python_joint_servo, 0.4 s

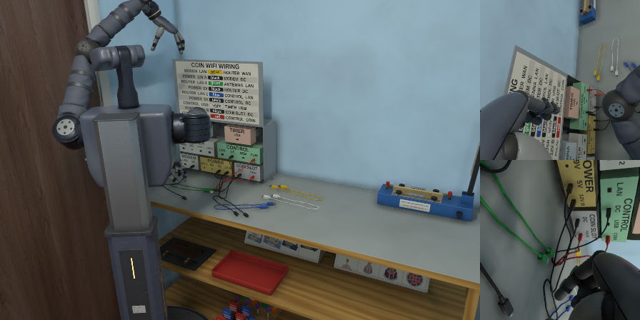R joints 84 -1 -120 81 83 -114 116, 420 -101 849, -51 -48 -71, 68 -73 0, 12, tips 15 28 124, 15 66 125, 6 44 74, -10 40 66, -21 39 59. L joints 143 -3 -85 43 -47 96 156, 423 -93 1451, 15 16 -97, -13 98 15, 96, tips 15 12 123, 21 -106 124, 4 -106 125, -13 -107 122, -28 -104 102. Torso joints 703. Base. Camera -1350 -373 1599, 94 -1 -35, -2 -100 -3
right.servo_j([1.464, -0.019, -2.102, 1.422, 1.452, -1.995, 2.030])
right.gripper.move(0.012)
right.move_thumb(0.015, 0.028, 0.124)
right.move_index(0.015, 0.066, 0.125)
right.move_middle(0.006, 0.044, 0.074)
right.move_ring(-0.010, 0.040, 0.066)
right.move_little(-0.021, 0.039, 0.059)
left.servo_j([2.490, -0.056, -1.482, 0.743, -0.817, 1.679, 2.730])
left.gripper.move(0.096)
left.move_thumb(0.015, 0.012, 0.123)
left.move_index(0.021, -0.106, 0.124)
left.move_middle(0.004, -0.106, 0.125)
left.move_ring(-0.013, -0.107, 0.122)
left.move_little(-0.028, -0.104, 0.102)
torso.move(0.703)
base.move(0.000, 0.000, 0.000)

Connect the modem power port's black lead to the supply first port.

right.servo_j([1.439, -0.017, -2.107, 1.376, 1.495, -1.989, 2.071])
right.move_thumb(0.016, 0.027, 0.124)
right.move_index(0.015, 0.067, 0.125)
right.move_middle(0.006, 0.044, 0.075)
left.servo_j([2.492, -0.060, -1.482, 0.733, -0.816, 1.684, 2.727])
torso.move(0.700)
base.move(0.000, 0.000, -0.001)
